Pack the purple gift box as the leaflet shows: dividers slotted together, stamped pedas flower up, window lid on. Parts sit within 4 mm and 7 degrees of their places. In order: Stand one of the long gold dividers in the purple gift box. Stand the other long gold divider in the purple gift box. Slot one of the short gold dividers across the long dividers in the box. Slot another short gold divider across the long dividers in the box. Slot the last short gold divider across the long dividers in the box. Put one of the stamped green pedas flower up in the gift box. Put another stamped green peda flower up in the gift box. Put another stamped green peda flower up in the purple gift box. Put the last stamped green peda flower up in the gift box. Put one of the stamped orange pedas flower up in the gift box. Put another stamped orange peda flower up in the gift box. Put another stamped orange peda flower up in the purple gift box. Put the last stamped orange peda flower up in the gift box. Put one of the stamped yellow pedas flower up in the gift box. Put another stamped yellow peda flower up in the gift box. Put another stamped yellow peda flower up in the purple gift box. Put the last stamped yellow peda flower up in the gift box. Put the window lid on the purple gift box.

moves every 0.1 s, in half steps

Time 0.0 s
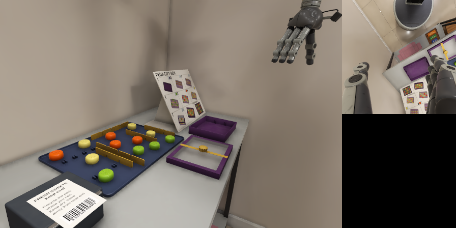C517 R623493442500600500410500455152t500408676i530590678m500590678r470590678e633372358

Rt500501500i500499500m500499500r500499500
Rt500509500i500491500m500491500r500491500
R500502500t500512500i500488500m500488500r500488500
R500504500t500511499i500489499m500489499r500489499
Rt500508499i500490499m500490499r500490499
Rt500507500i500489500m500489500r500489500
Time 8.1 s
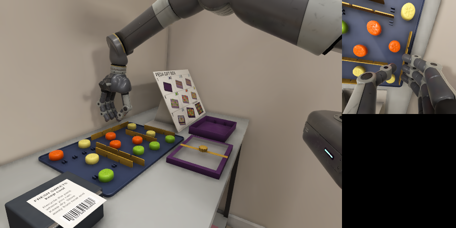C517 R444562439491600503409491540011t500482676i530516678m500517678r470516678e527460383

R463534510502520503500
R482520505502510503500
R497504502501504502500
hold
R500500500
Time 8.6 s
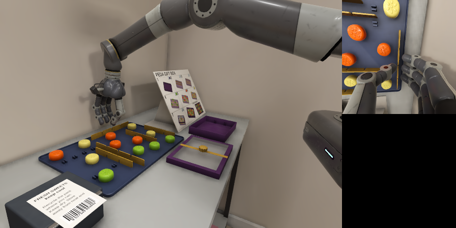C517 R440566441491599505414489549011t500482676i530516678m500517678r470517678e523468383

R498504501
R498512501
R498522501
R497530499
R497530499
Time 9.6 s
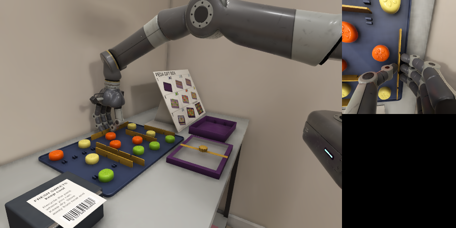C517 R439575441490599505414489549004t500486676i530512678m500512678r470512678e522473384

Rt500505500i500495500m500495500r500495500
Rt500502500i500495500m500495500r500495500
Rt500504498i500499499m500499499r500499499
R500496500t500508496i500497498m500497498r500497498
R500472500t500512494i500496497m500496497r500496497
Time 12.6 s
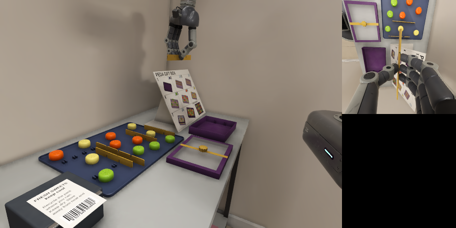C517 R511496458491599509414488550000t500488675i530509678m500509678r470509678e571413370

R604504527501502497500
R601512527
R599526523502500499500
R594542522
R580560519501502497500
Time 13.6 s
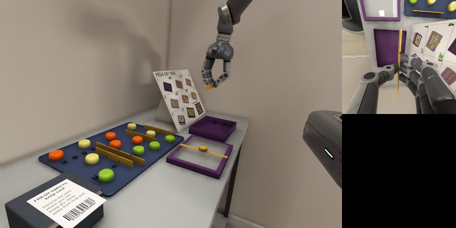C517 R551527468493599510415489551000t500488675i530509678m500509678r470509678e579414377

R500606500
R499606498
R499606498
R497602499
R497586499
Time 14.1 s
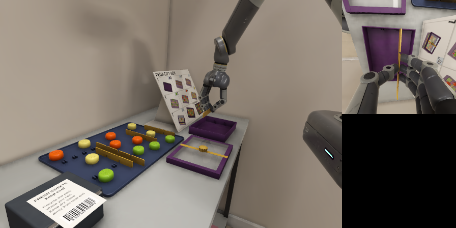C517 R551556468493599510415489551000t500488675i530509678m500509678r470509678e574423389

R498562501
R500532500
hold
hold
hold
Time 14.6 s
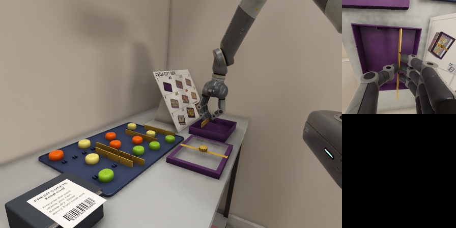C517 R551565468493599510415489551000t500488675i530509678m500509678r470509678e572426393

R499508498501500502500
R499514498
R498512497
R495506496
R498508497497500502500
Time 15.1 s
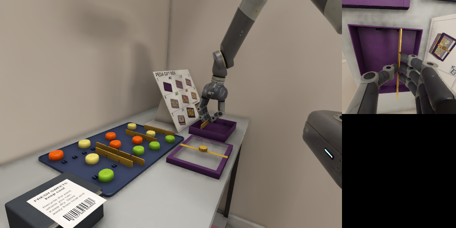C517 R550567468492599511415488551000t500488675i530509678m500509678r470509678e572427394

R500510500493500504500
R502512503493500504500
R502514503495500503500
R501516502
R501516502
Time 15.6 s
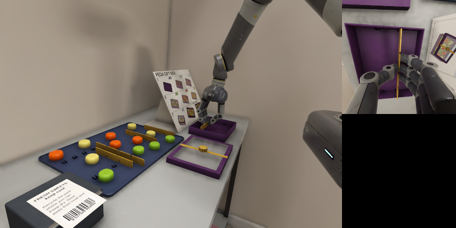C517 R550571468490599506415488552000t500488675i530509678m500509678r470509678e574430398

R500518500
R499518498
R499514498
R500508500
hold
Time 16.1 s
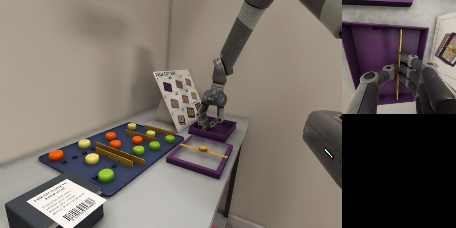C517 R550575468490599506415488552000t500488675i530509678m500509678r470509678e574432400

hold
hold
Rt500505498i500497499m500497499r500497499
Rt500501500i500499500m500499500r500499500
Rt500499500i500502500m500502500r500502500
Rt500497500i500503500m500503500r500503500
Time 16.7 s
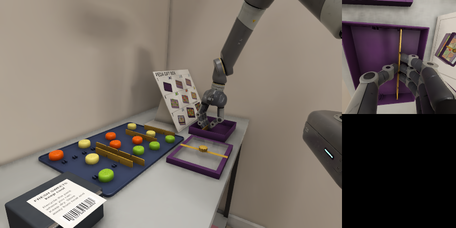C517 R550575468489599506415488552001t500487676i530511678m500511678r470511678e574432400

Rt500496500i500504500m500504500r500504500
Rt500495500i500505500m500505500r500505500
hold
Ri500503500
hold
hold
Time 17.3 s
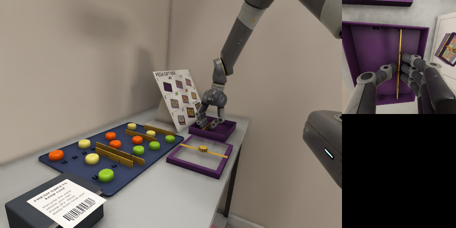C517 R550575468489599506415488552011t500482676i530516678m500516678r470516678e574432400

R500488500
R500462500
R502446499
R501444497
R500458500
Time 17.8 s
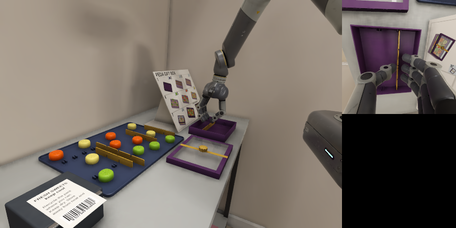C517 R550565468489599506415488551011t500482676i530516678m500516678r470516678e575427395

hold
R500498500
hold
hold
Rt500496502i500506502m500504501r500506502
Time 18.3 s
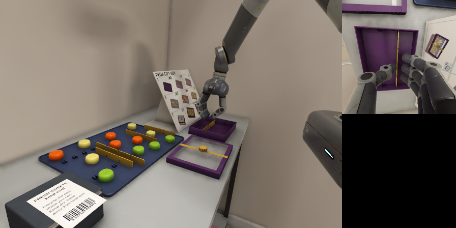C517 R550563468489599506415488552011t500482676i530517678m500516678r470516678e575426394

Rt500479507i500530506m500522506r500530506
Rt500456507i500560503m500547506r500560503
Rt500437501i500583488m500563500r500584488
Rt500444495i500569481m500553494r500570481
Rt500463492i500550476m500532493r500550476
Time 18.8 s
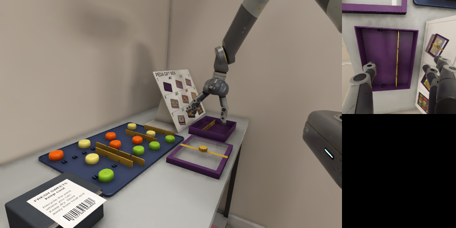C517 R550563468489599506415488551140t500419681i530605671m500583681r470606671e575426394

Rt500481493
Rt500492496i500514489r500512490
Rt500496498r500506495
R498492494500496500500t500506499m500492499
R494480480502492499500t500511500i500502498m500488500
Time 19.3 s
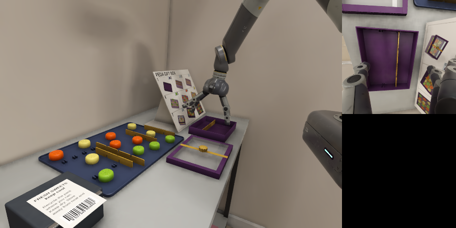C517 R550561467489599506414488550150t500412677i530623659m500585679r470623659e576426394

R491478468502486499500t500511499m500489499
R486484461503482501500t500509499m500489499
R485492459501482502500t500508500m500489500
R486496457500482500500t500507500m500488500
R487498458502482499500t500507500m500488500
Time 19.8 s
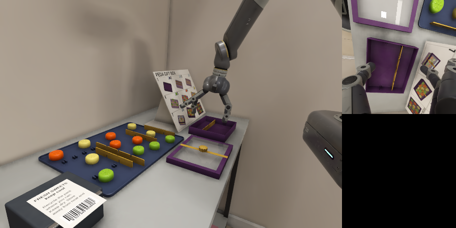C517 R546558456488599506407487534118t500426676i530622659m500567678r470623658e577420387

R487500458502482499500t500507500m500488500
R487500458500482500500t500507500m500488500
R487500458501482502500t500508499m500488500
R487500458501482502500t500509500m500488500
R487502458500482500500t500509500m500488500
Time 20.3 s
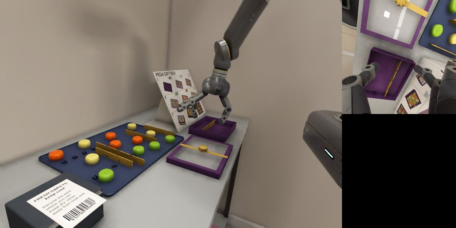C517 R543558444487599506403486518089t500436676i530622659m500549678r470623658e579416381

R485502459500482500500t500509500m500488500
R485504459503482501500t500510500m500488500
R487502458503482501500t500510500m500488500
R484502461501480502500t500510500m500488500
R482502462500482500500t500511500m500488500
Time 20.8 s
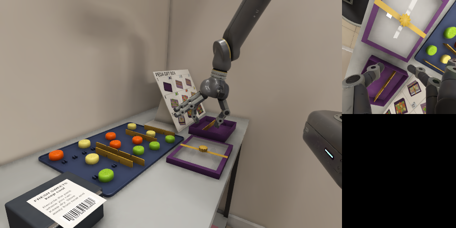C517 R538559433485599505401485499058t500450676i530622659m500531678r470623658e580414377

R482502462500482500500t500512500m500488500
R479502461501482502500t500512500m500488500
R479502461501482502500t500512500m500495500
R477502465501482502500t500513500m500495500
R476504463501480502500t500513500m500497500
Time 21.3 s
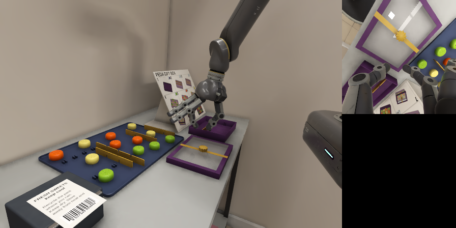C517 R532560423484599503403485482029t500467676i530622659m500519678r470623658e580412374

R474502464501482502500t500513500
R472502465501482502500t500513500
R472502465501482502500t500503499i500502498m500494498r500501499
R471502467500482500500t500503500m500499500
R469502468501482502500t500503499m500497499
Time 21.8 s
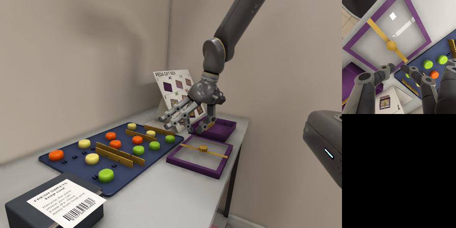C517 R524560413483598502408484465014t500478676i530621660m500514677r470623659e578412372

R467502469501482502500t500508498i500500499m500493497r500499501
R467502469501482502500t500501500i500503497m500501500r500502498
R466502470501480502500t500501500i500505496m500504501
R466504470501480502500i500503497
R464502471499482503500i500505496r500503497
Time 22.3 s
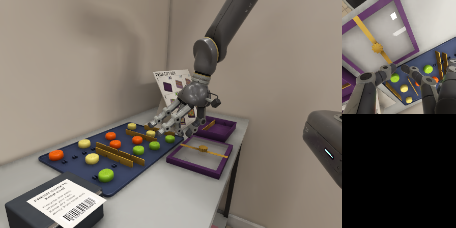C517 R515561405481598500416484448011t500481675i530622659m500516677r470622659e575413372

R462502472499482503500
R461502473501482502500
R460502471501482502500
R460502471501482502500r500504496
R459504474501482502500
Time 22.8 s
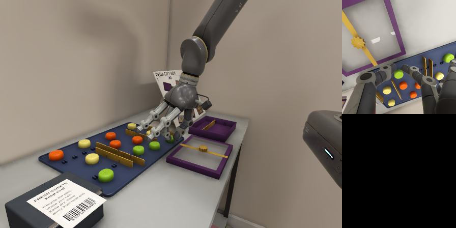C517 R504562397480598497427483434012t500481675i530625657m500516678r470622659e570414372

R458504473499482503500
R458502473499482503500
R458502473501480502500
R458504473501480502500
R458504473499482503500
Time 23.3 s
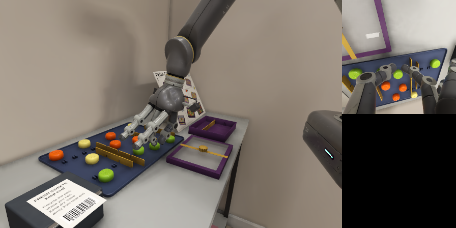C517 R492563389480598494440482422012t500481675i530625657m500516678r470622659e564417373

R459506474499482503500
R459506474499482503500
R459510474499482503500e472516501
R463514476501484502500e469516501
R475514483501490502500e479514504
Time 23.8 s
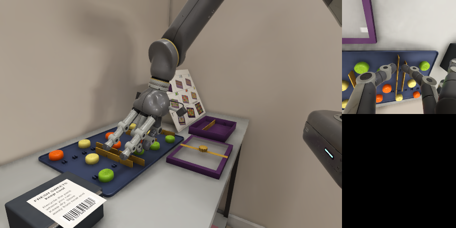C517 R481566383479597490454482413012t500481675i530625657m500516678r470622659e557422374

R488508493499496503500e492508503
Re499502503
R500498500
hold
R492494505499500498500
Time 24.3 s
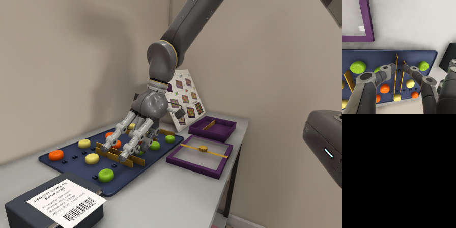C517 R480566382479597490455481413012t500481675i530625657m500516678r470622659e556422375

R475482516498500494500
R454482528495500489500
R435492540493502486500
R437506542491502487500
R450518530493500490500
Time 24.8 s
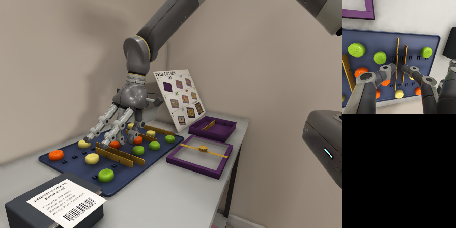C517 R467565391489598484452481414012t500481675i530625657m500516678r470622659e547431379

R472518519497500495500
R488508508
hold
hold
hold
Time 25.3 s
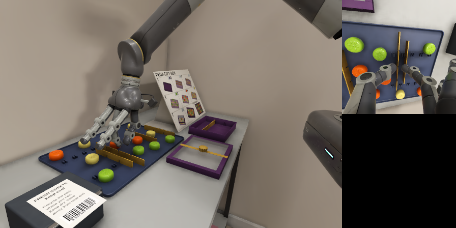C517 R464566393490598483452481414012t500481675i530625657m500516678r470622659e543436381

R497508499m500499500r500502498
R496516498502502499500t500502500i500496503m500496499r500499500
R493520497t500500501i500500499m500499500r500503497
R493518497t500502499i500497502m500497499r500502498
R499516498t500502500i500503498m500500501r500506495
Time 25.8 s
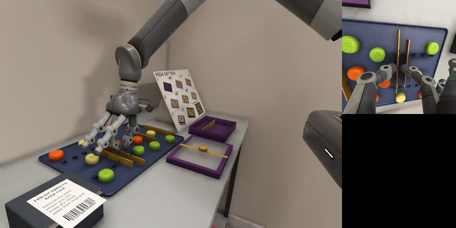C517 R463571392491598484451481415008t500482675i530622658m500514677r470619662e541438381

R500514500t500502499i500501500m500498499r500504496
R501510502i500496504m500498499r500501499
R502510503i500499500m500499500r500503498
R503510505t500501500i500498501m500498500r500498502
R502510503i500498502m500498500r500496503
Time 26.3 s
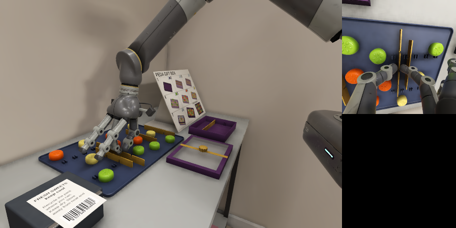C517 R463574393491598484451481415005t500484675i530621659m500512677r470622659e540440382

R501508502i500494505r500495504
R500508500t500499500i500503498m500501500r500504496
R500506500t500501500i500501499m500498500r500505495
R500504500t500503501i500508493m500498501r500509492
hold
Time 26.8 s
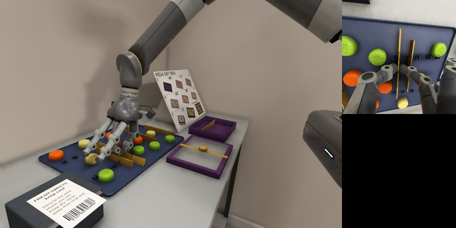C517 R463575393491598484451481415002t500485675i530621661m500510677r470619662e540441383

Rt500503501m500497501
Rt500500499m500499500
Rt500502499i500500499m500496498r500502498
R503496501i500498502r500499500
R507472503500502500500t500504499i500497502m500495498r500498501
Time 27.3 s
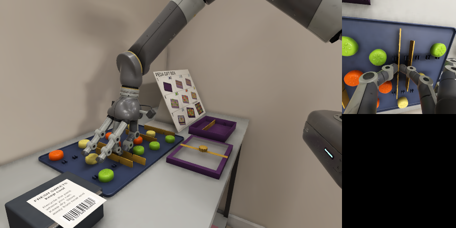C517 R464574393491598484451481415000t500486676i530619662m500509677r470617664e540441382

R516446506500506500500i500499501m500496499r500499501
R540434514500514500500i500499500
R569436524500522500500i500501499
R589452533502528499500m500495498r500501499
R598472536502532499500i500496503
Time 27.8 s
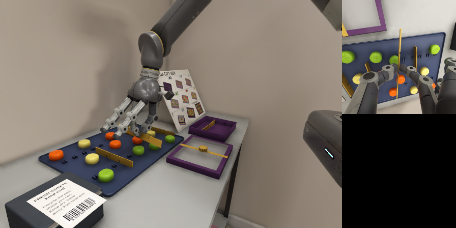C517 R480559399487598487436482426000t500487676i530617664m500509678r470616664e554426379

R601486537502534499500
R602494538502536499500r500499501
R600498539502536499500r500498502
R598500541501534497500
R598500543501534497500r500501499
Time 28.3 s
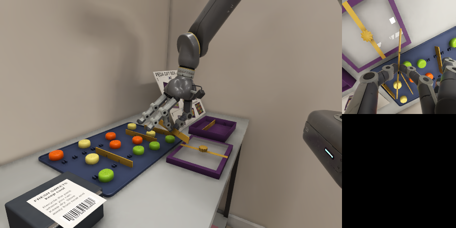C517 R508558410484599493414483451000t500487676i530613667m500509678r470615666e569416375

R595500545502536496500
R590500549502538496500
R585500552503538498500i500499500r500499501
R580500555502536499500
R575498559501536497500i500498501
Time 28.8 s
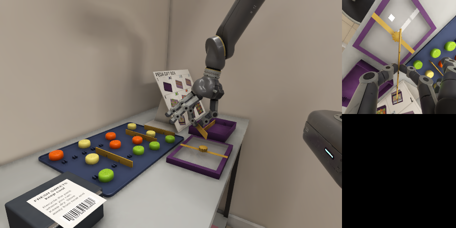C517 R532558425484599501402485484000t500487676i530611667m500509678r470615665e579412374

R568500560502536496500r500501499
R562502562502536496500
R557502565501538497500
R555500569501538497500
R551500570502536496500
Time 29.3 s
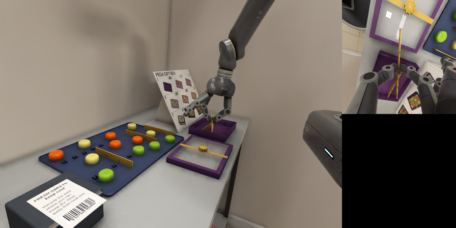C517 R549558443488599506403487520000t500487676i530610668m500509678r470614666e581414378

R550504568502536496500
R551508570503536498500
R550514568503536498500
R538526554501528497500
R523532535501518497500
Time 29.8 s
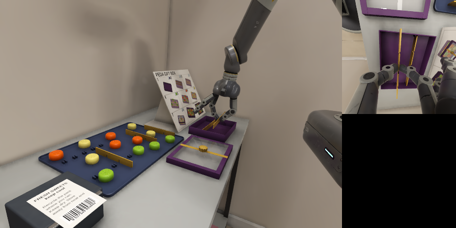C517 R561563460493599510413489548000t500487676i530610668m500509678r470613666e579420387

R512522518502510499500
hold
hold
hold
hold
R500500500
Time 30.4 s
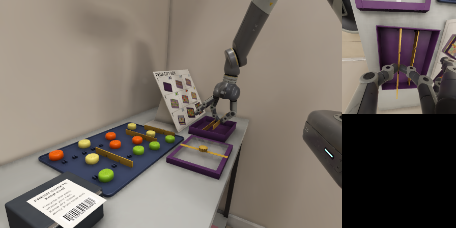C517 R562564461494599511414489551000t500487676i530610668m500509678r470613666e579421390

hold
R498502501499500496500
R498508501
R498512501
R501512497
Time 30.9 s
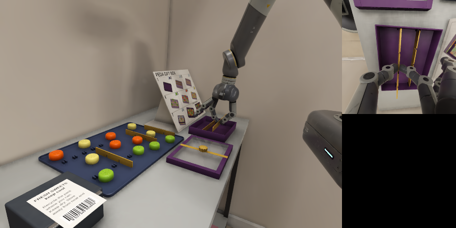C517 R562566461496599510414491551000t500487676i530610668m500509678r470613666e577423390

R498508494
R496508493497500499500
R497510499494500502500
R502512503495500503500
R504512502495500503500
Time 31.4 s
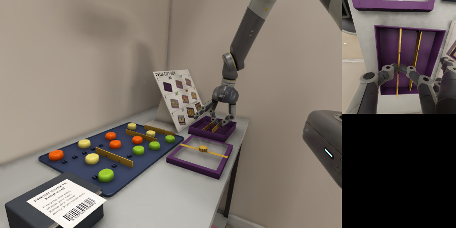C517 R562569461494600507414492551000t500487676i530610668m500509678r470613666e577424393

R501514502
R498516501
R500516500
R502512499
R502508499
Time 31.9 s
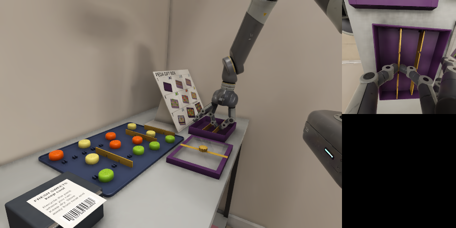C517 R562573461494600506414492551000t500487676i530610668m500509678r470613666e577427396

R500508500
hold
hold
hold
R500502500500500500500
hold
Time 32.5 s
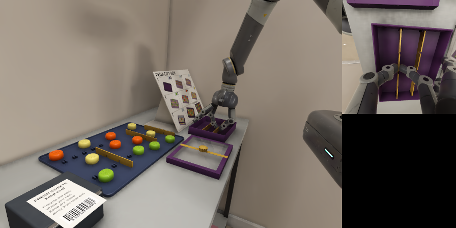C517 R562574461493600506414491551000t500487676i530611668m500509678r470613666e578427397

R500500500
Rt500501500m500497499r500502499
Rt500501500m500499500r500501500
Rt500498500m500502500
Rt500497500m500503500
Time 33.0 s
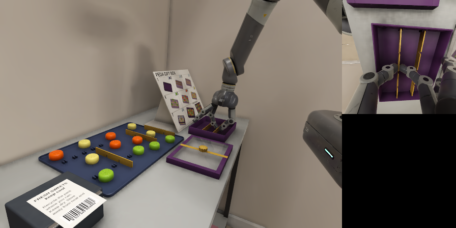C517 R562574461493600506414491551000t500486676i530611668m500510678r470614666e578427397

Rt500496500m500504500
Rt500496500i500504497m500505500r500504497
Ri500507495r500507494
Ri500508494m500503500r500509492
Ri500510492r500508493
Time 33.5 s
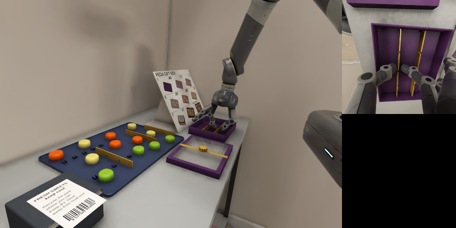C517 R561574461494600506414491551011t500482676i530616664m500515678r470616664e578427397

Ri500508494r500509492
R497486495500498500500r500507494
R490460485500494500500i500502498r500503497
R478448467500484500500r500505496
R461454444500472500500i500501499e496464450
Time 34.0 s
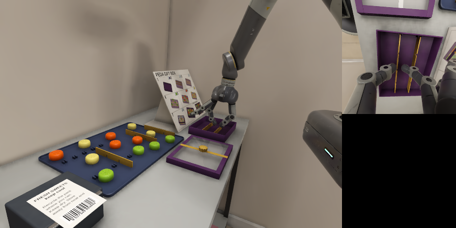C517 R559567457493600506411491546012t500481676i530622660m500516678r470619662e578422391

R449470430498466501500i500505496r500505496
R444482426498464501500i500505496r500504496
R444492426500464500500i500502498r500502498
R444496426499464498500
R443500428497464499500
